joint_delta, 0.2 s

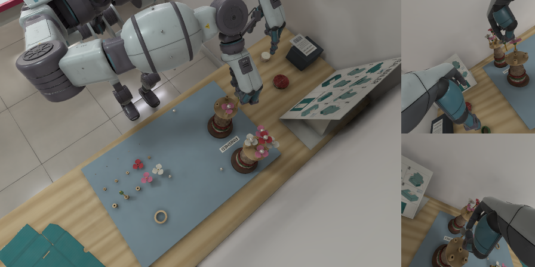R joints 151 11 -91 83 77 -91 81, 810 139 305, 1 -1 -100, 98 -17 1, 0, tips 24 42 133, 27 69 136, 9 55 83. L joints 151 72 -86 115 84 -85 43, 679 361 294, 0 0 -100, -100 0 0, 68, tips 22 2 154, 21 -118 155, 9 -54 92. Torso joints 276. Base. Camera 1005 -210 949, -25 24 -94, 62 79 4

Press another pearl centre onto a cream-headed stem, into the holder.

R499498500502499499504500t500502499i501497498m500500500 L500500500500500500500499t500500500i500500500m500500500 B500500500
